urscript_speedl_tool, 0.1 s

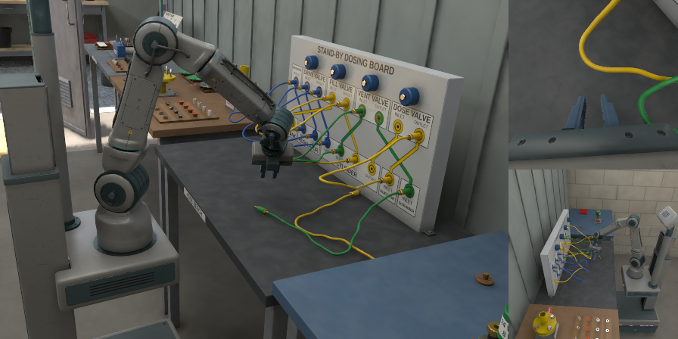R 66 538 1314, -4 83 56, 100 1 5, 23. Base. Camera 604, 2 37 93, 100 -4 0

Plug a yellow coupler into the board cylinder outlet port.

speedl(in_tool([-0.097, 0.196, -0.073, -0.36, 0.15, 0.46]), a=5)
rq_move(202)
set_base([0.000, 0.000, 0.00])
